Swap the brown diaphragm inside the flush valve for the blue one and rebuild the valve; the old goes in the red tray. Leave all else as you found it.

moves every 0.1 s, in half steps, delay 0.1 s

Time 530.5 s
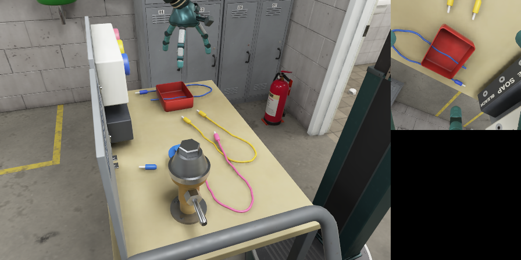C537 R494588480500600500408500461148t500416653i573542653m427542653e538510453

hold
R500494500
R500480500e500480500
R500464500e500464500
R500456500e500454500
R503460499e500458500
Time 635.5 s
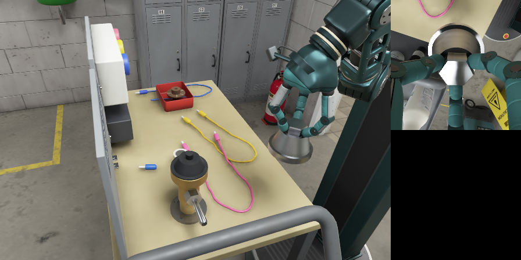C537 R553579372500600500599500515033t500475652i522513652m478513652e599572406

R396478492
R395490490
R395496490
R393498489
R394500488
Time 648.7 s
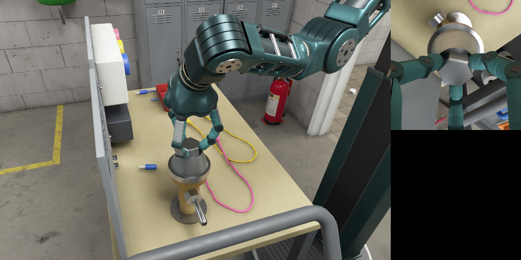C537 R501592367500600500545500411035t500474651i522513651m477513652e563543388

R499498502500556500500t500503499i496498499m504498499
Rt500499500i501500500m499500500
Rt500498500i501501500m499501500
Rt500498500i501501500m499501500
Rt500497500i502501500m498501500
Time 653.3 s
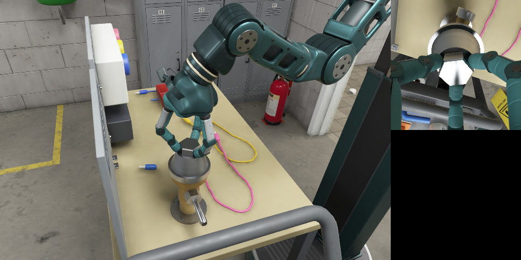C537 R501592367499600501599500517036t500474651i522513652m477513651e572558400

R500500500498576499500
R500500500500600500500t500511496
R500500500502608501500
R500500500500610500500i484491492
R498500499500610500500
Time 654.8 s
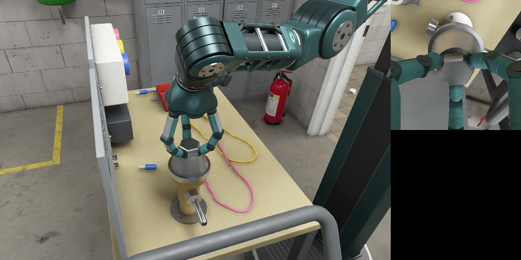C537 R501592367500600500524500403042t500471652i525514652m475515652e560538387

R502500501500402500500i503502500
R502498501500394500500t500498501m498501501
R501500503500390500500
R501502503500390500500t500501501i499499501m501499501
R499500502500396500500t500507500i493496501m507496500
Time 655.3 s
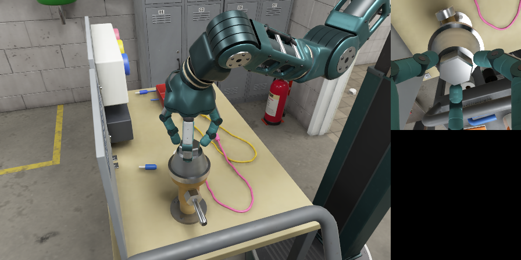C537 R501592367500600500589500454050t500467652i529517652m471517652e569552394

R499500502502406501500t500503499i498499500m502499499
R500500500502442501500t500506499i494496498m507496498
R502500501500478500500t500502500i498499500m502499500
Rt500503501i500500501m499500501
R500500500500508500500t500503499i495497498m504498498
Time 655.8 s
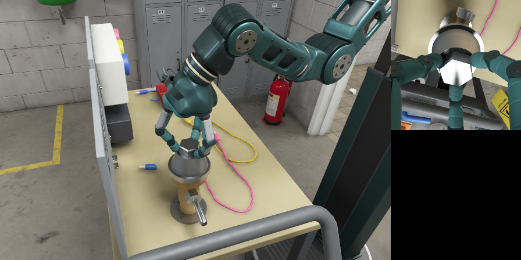C537 R501592367500600501599500517040t500472652i525514652m476514652e572557400

R500502500500540500500t500509496i487492494m512493494
R502502501500576500500t500511495i483490492m517491493
R500500500500600500500t500508496i488493495m512493495
R500498500500608500500t500509496i487493494m513492494
R500498500500610500500t500511495i485492493m515491493
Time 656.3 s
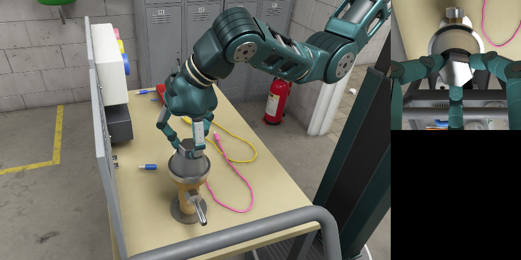C537 R501592367500600500592500461035t500474651i522513651m477513651e569552394

R498498499500610500500t500512495i484491492m517490492
R498498499500606500500
R500498500502594501500t500509497i488493495m512493495
R500498500502558501500t500503499i496498499m504498499
Rt500499500i501500500m499500500
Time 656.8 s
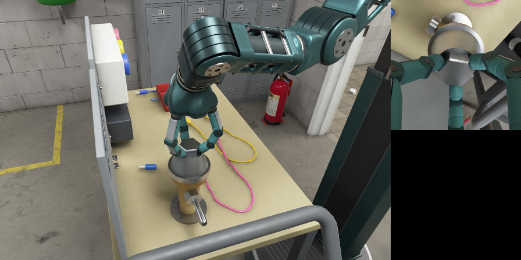C537 R501592367500600500531500405035t500474651i522513651m477513651e561540387

Rt500499500i501501500m499501500
Rt500498500i501501500m498501500
Rt500498500i502501500m498501500
Rt500497500i503502500m497502500
Rm498501500
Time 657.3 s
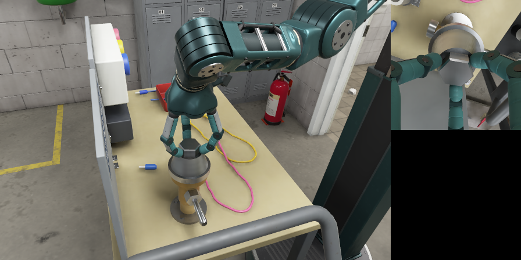C537 R501592367500600501522501402041t500471652i525514652m475515652e559537387

Rt500497500i503502500m498501500
R500500500500494500500t500497500m498501500
R500500500500462500500t500497501
R500500500500426500500i501501501m498501501
R501500498500402500500
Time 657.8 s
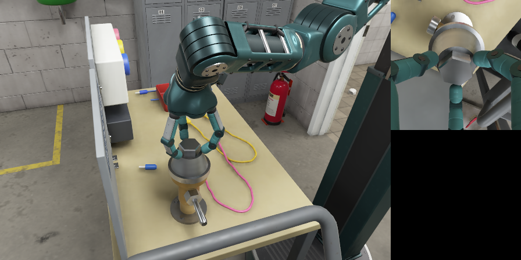C537 R501592367500600500540500408049t500467652i528516652m472516652e561540387

R500500500500392500500
R502500501500388500500
R501500503500390500500t500503500i497498500m503498500
R501500503500396500500t500509500i492495500m508496500
R501500503500408500500t500502499i497498499m502499499
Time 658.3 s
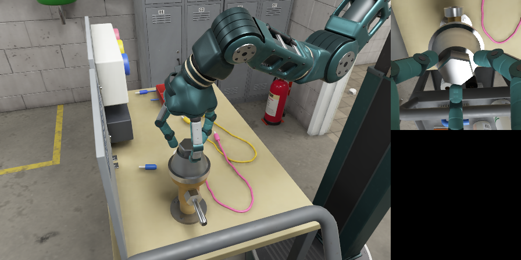C537 R501592367500600500598500482048t500468653i528516653m472516653e570554396

R499500502500442500500t500506498i491495497m508495497
Rt500511496i485491493m514492494
Rt500515494i481489491m520489491
R500498500500508500500t500514495i481489491
R500498500500540500500t500513495
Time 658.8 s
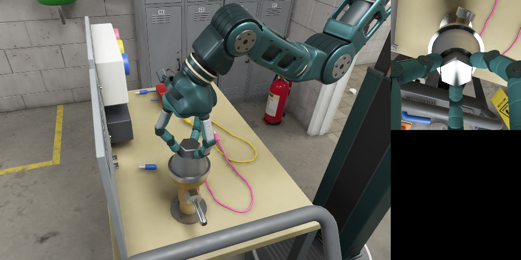C537 R501592367500600500599500516040t500472651i525514652m475514652e572557400

R500500500500574500500
R501500498500598500500
R501500498500608500500
R501500498500610500500
R499500497502612501500
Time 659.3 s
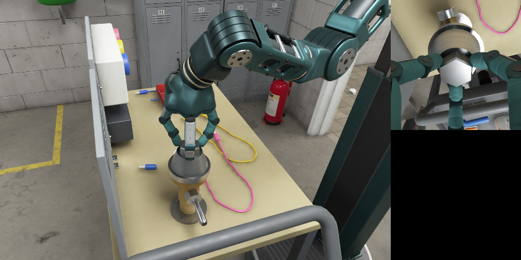C537 R501592367500600500583500444040t500472652i525514652m475514652e569552394

R499500497502606501500
R498498499500594500500t500510496i486492494m514492494
R498498499500558500500t500503499i495497499m505497499
Rt500499500i501500500m499500500
Rt500499500m499501500
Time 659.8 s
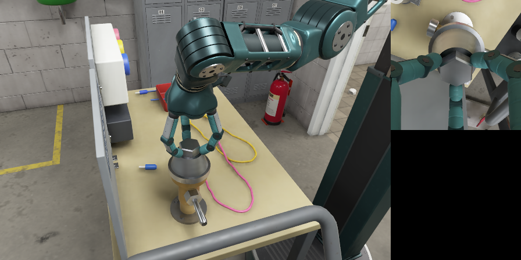C537 R501592367499600501522501402041t500471652i525515652m475514652e560538387

R500500500t500499500i501501500m498501500
Rt500498500i501501500m498501500
R500500500498492499500i502501500m498501500
R500500500499460497500
R500502500501426498500
R503502499500404500500t500499500m499501500
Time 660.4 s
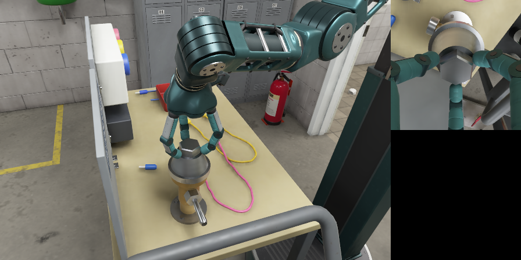C537 R500592367500600500533500406048t500468652i528516653m472516652e561540388

R503500499500392500500i501501500
R501500503500388500500t500498500
R501500503500390500500t500502500i497498500m502499500
R501500503500396500500t500508500i492495500m507496500
R499500502499408502500t500501500i498499499m502499500
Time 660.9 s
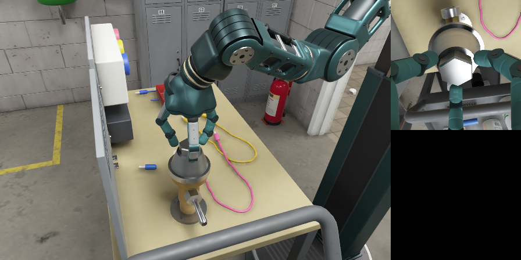C537 R501592367501600500596499473049t500467652i529517653m471516652e570554396

R499500502499442502500t500505498i492495497m508495497
Rt500510496i485492493m514492494
Rt500516494i480489491m520489491
R500500500500508500500t500513496
R500500500500540500500
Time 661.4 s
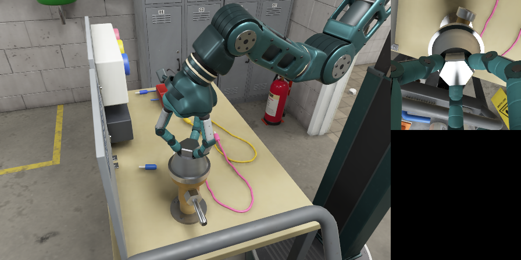C537 R501592367500600500599500517034t500475650i522513651m478513651e572558401

R500500500500576500500t500511496
R501500498500598500500
R501500498501608498500
R501500498500612500500
R501500498500610500500
